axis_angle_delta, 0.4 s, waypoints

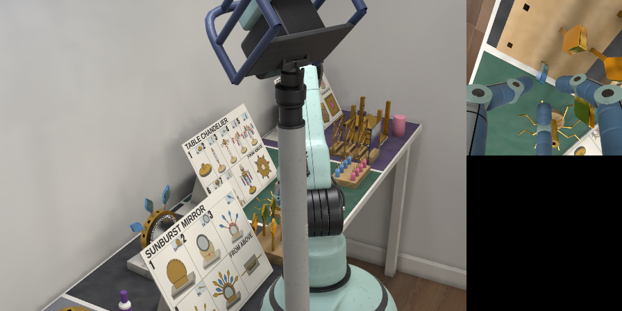R 234 -390 126, 0 1 -100, 100 1 0, 30, tips 0 -23 146, 20 11 146, -20 11 146. Base. Camera -514 1253 1153, 45 -78 -43, -87 -50 -1

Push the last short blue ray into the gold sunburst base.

position: -0.1 0.0 -4.2; rotation: -0.50 0.42 0.76 0.5; gripper: 3.0; thumb: 0.0 -0.1 0.0; index: 0.1 0.0 0.0; middle: -0.1 0.0 0.0
